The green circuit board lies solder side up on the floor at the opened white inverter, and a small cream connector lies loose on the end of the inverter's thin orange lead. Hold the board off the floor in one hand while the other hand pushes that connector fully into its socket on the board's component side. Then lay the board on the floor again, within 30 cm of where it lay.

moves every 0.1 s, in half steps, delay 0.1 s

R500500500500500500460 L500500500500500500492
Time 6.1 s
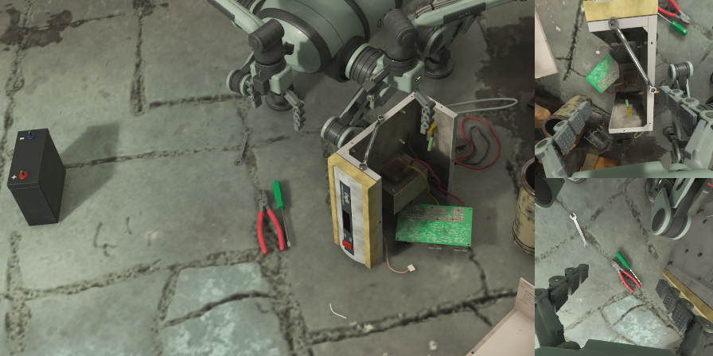C549 R464851602500600500577500436116e409772664 L532827571500600500423500564116e611760603

R500500500500516500460 L509510490500502500500
R500500500500540500460 L519528474500508500479
R500500500500566500500 L531546460500512500500
R500500500500586500500 L540560447501514502469
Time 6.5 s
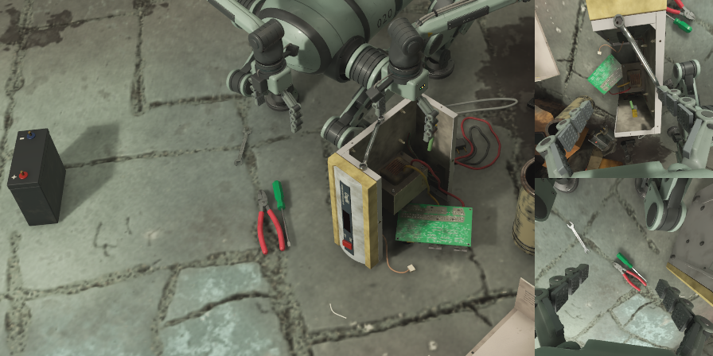C549 R464851602500600500561500421113e410773665 L535831567500600500426500567108e611759603

R500502500500596500460e519534524 L541568443501516502500
R500500500500598500460 L531574447500516500481
R500500500500598500460 L519580453498516501500
R500500500501598502460 L506586458498516501481
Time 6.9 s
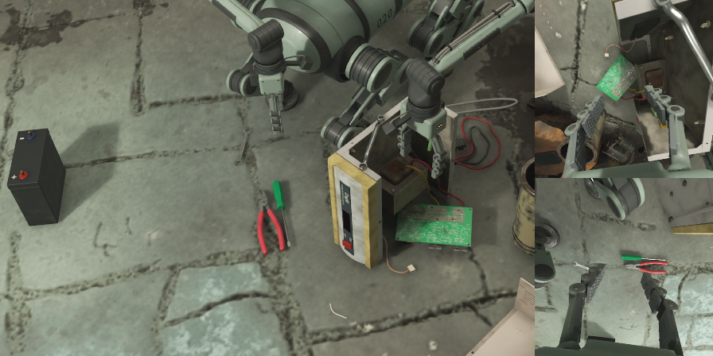C549 R464850602501600500492500400061e413780670 L542847555500600502435499576071e610760602

R500500500501600502463e532536523 L496592460497514499500
R500500500498600501500 L492594462497514499481
R501502502498598501500 L490592463498514501500
R500500500500598500500e517514510 L490592463498514501481
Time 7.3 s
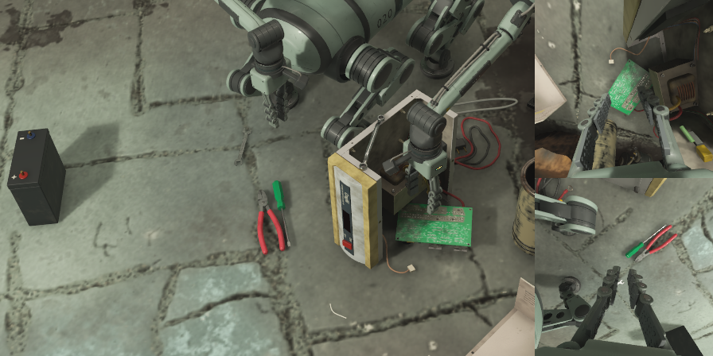C549 R464850602500600500425500434016e420787675 L542867547500600502444499583047e600771600

R502500499500598500500e507504501 L488594464497514499500
R500500500500600500500e504504500 L488594464496516500486
R500502500500600500500e502502499 L490584467496514502500
R500500500500598500500e502500499 L492566473498510501500
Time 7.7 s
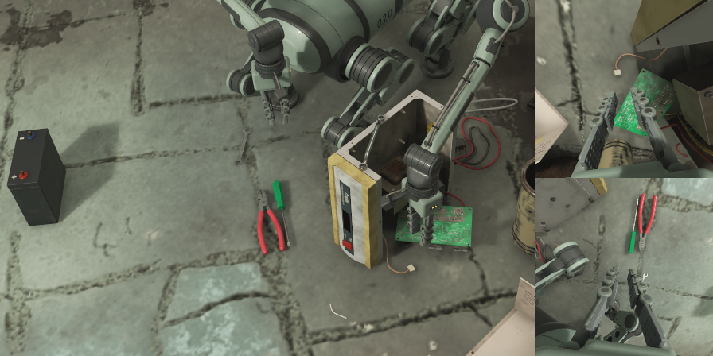C549 R464851602500600500400500505016e422789676 L540888538500600501454499589026e585782598

R500500500500588500500e497496497 L493540484497506499500
R500500500500572500500e499498498 L495516493
R500500500500546500500e499500498
R500500500500520500500
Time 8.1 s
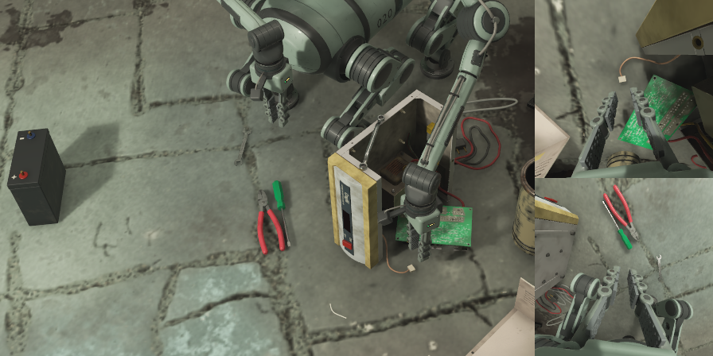C549 R464851602500600500421500561016e422789676 L540896535500600500457500590026e575786595

L500500500500500500500
hold
hold
L498502501
L496516500500502500500
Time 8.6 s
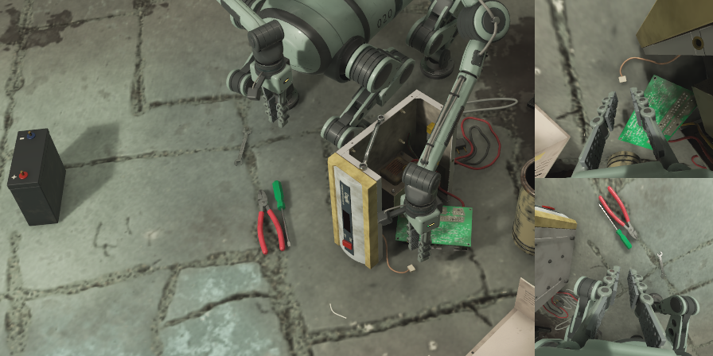C549 R464851602500600500424500565016e422789676 L540896535500600500457500590026e576786595

L495532498
L495544498
L498548501
L500538500
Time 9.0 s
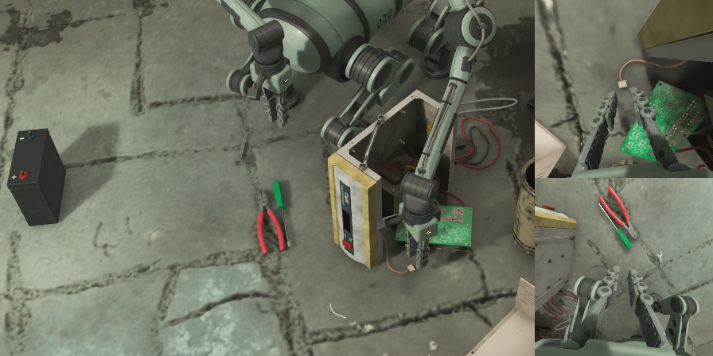C549 R464851602500600500424500564016e422789676 L539904535500600500458500591026e569789595

L500526500
L500516500
L501510502
L502504499
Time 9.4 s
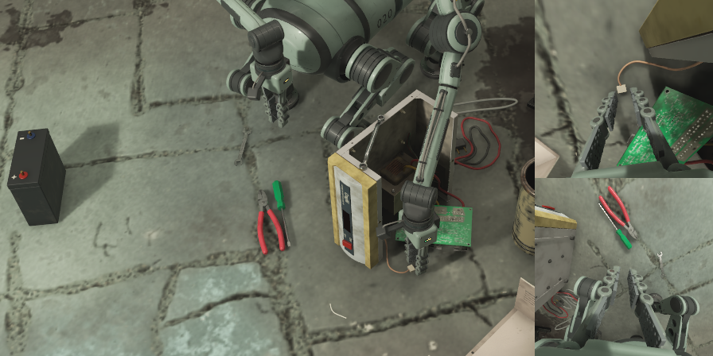C549 R464851602500600500424500564016e422789676 L539909535500600500458500591026e561790594

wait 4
L499502498
L499500498500502500490
L499500498500502500490
L497500499500500500474
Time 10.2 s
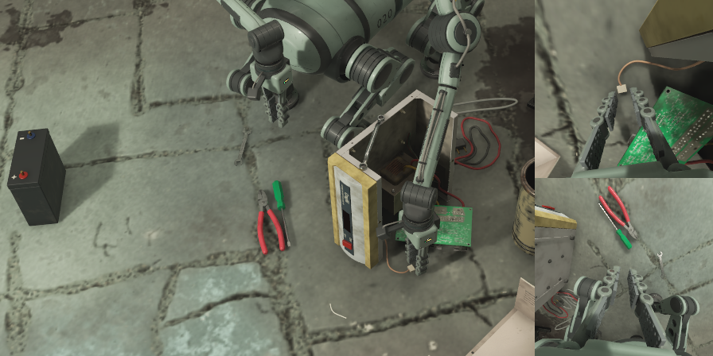C549 R464851602500600500424500564016e422789676 L539909535500600500459500591026e561790594

hold
hold
hold
hold
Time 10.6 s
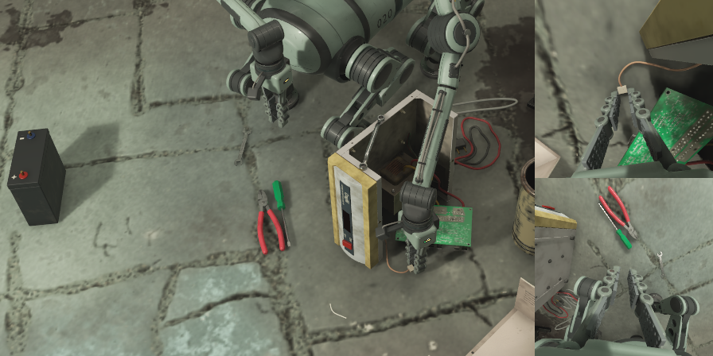C549 R464851602500600500424500564016e422789676 L538909535500600500458500591016e561790593

hold
hold
hold
hold
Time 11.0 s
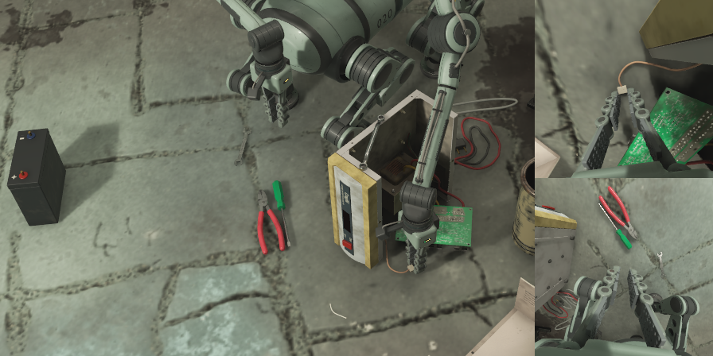C549 R464851602500600500424500564016e422789676 L538909535500600500458500591015e561790593

hold
R520488487497504497500 L502474499
R543476473492510492500 L500446500
R561464460488514488500 L502428504506502504500
R573458453487516486500 L502424510516502506500
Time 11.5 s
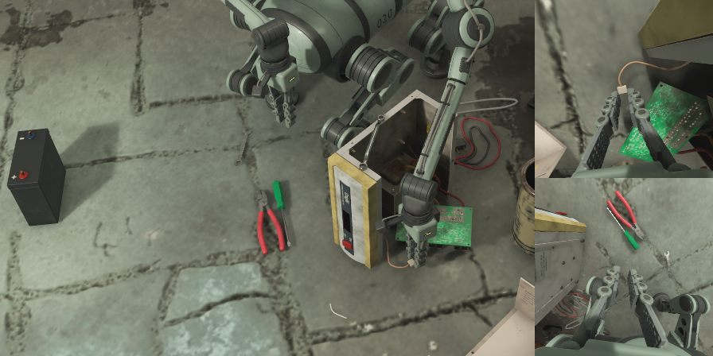C549 R470847598504600496427506568016e424789675 L538901535500600500459500591015e568789595

R576456449486516484500 L506428513526502508500
R576456449485518485500 L507436516533504512500
R576456449485518485500 L505438517534506513500
R576456449485518485500e529490467 L505438517534506513500
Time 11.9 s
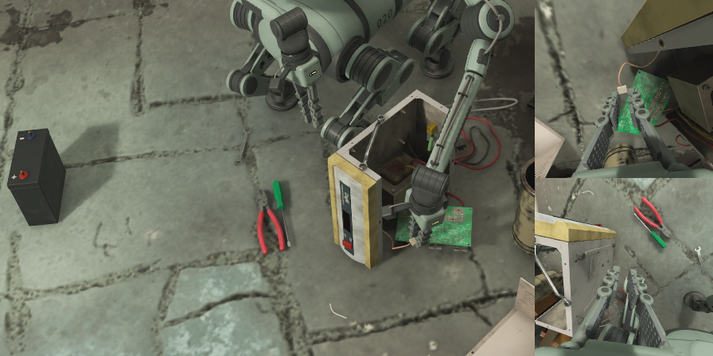C549 R488837587514598484438521576016e433790669 L540886538494598520462479590015e577784592

R576458449485518485500e523484464 L506440519534506513500
R578460448485518485500e516476458 L507440521534506513500
R578462448486518484500e510470454 L505442522533506512500
R577468447486516482500e513468455 L504440520535506511500
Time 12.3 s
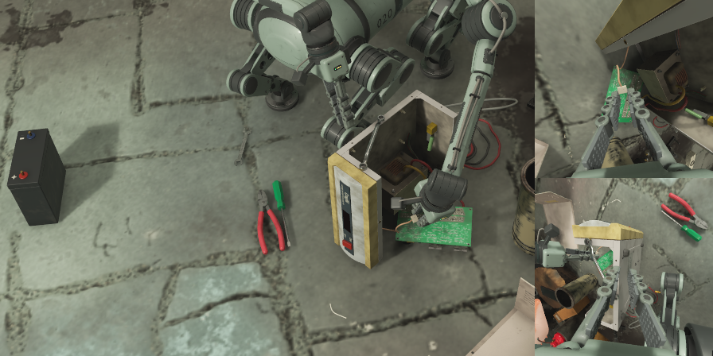C549 R505828575522593471453536580016e439787660 L541872543486589544469454583015e577779587

R576486445484518483500e515470459 L501438522535506511500
R574504444484520483500e525476467 L495438524533506512500
R566524447484518483500e531484476 L493436525533506512500
R556536454485516485500e536496488 L491434524533506512500
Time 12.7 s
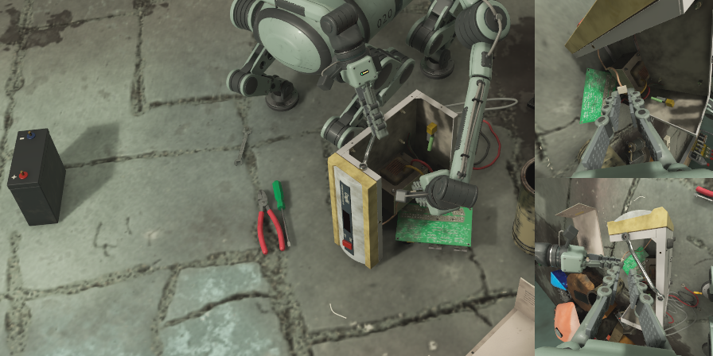C549 R522826563528586457470550581016e444780650 L541858548481573566478432569015e572777582

R533548466489512490500e535508500 L492444521528506510500
R515552478 L492456517523504507500
R501548487 L495476509
R499538494
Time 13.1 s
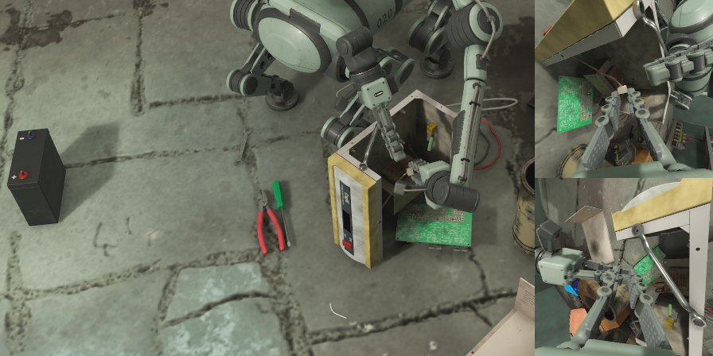C549 R528836556530581450478557579016e452780649 L539847551479558579484419556015e568775578

R497522499
hold
R497502499
hold
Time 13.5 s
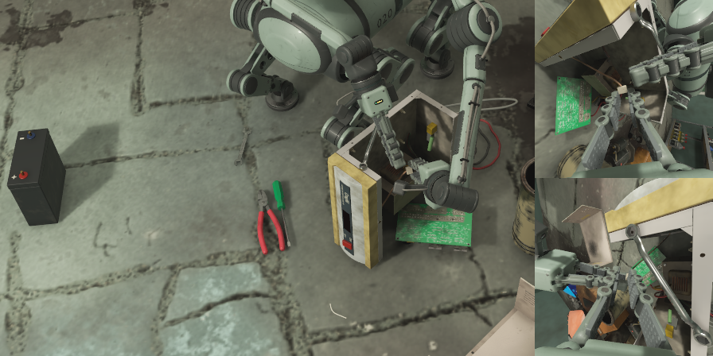C549 R528840555530581450478557579016e454781649 L539847552479558579484418556015e568775578

R500500500
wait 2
R501506502
R503510503499500498500
R507514506
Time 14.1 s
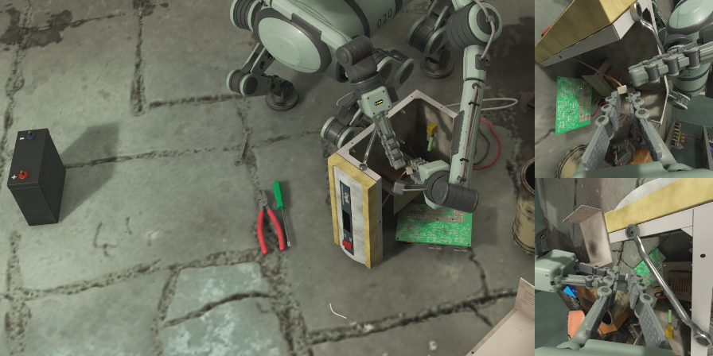C549 R528841555530581450478557579016e454781649 L539847552479558579484418556015e568775578

R507516506
R508516503
R506514499498500501500
R505512496
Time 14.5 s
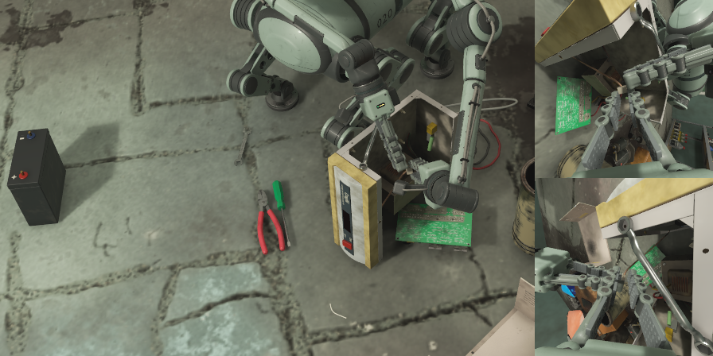C549 R530844556531581450479557579016e456782650 L539847552479558579484418556015e568775578

R504510494
R504508494
R503506497
hold
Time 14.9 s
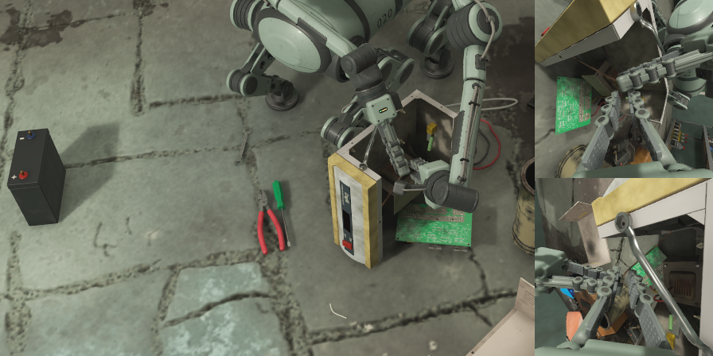C549 R531846555530580449478558579016e458782650 L539847552479558579484418556015e568775578

hold
R500500500500500500483
hold
hold
hold
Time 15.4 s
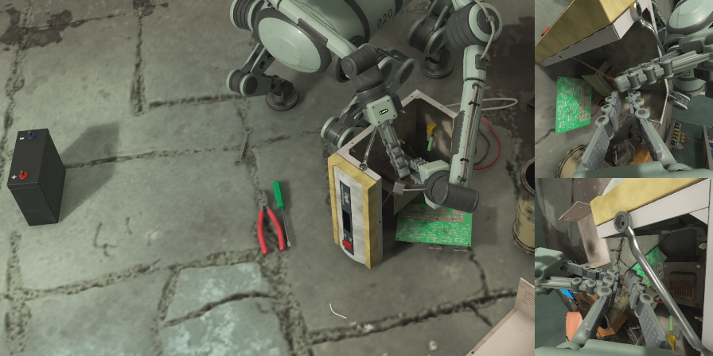C549 R531847555530581449479558579016e458782650 L539847552479558579484418556015e568775578

hold
hold
hold
hold
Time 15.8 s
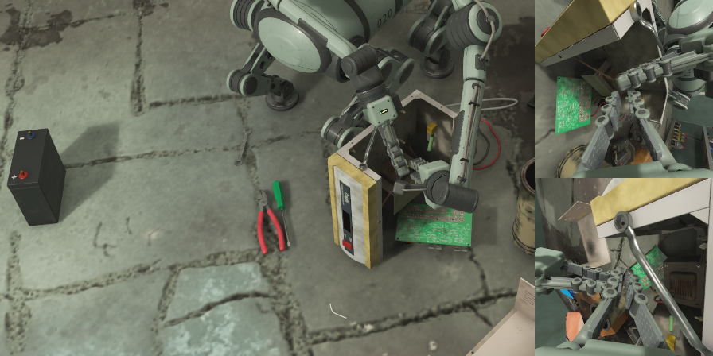C549 R531847555530581449479558579005e458782650 L539847552479558579484418556015e568775578

hold
hold
L500498500501500502511
hold
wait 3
